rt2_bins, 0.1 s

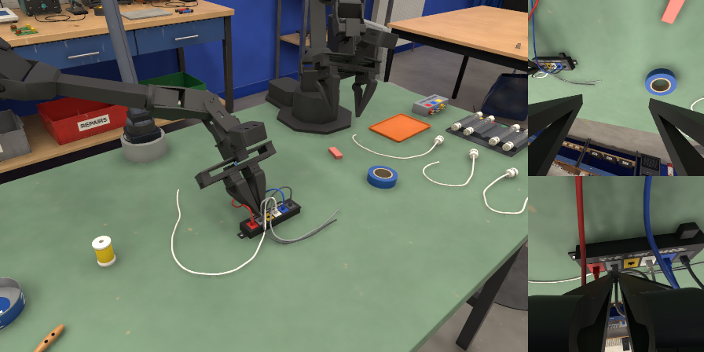R 371 87 840, 67 11 -73, -9 99 7, 5. L 309 334 949, 44 -26 -86, 10 96 -24, 66. Camera 816 -196 1268, -69 46 -56, 54 84 1

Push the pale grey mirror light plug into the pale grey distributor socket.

0 128 128 128 128 128 128 255 128 128 128 128 128 128 0
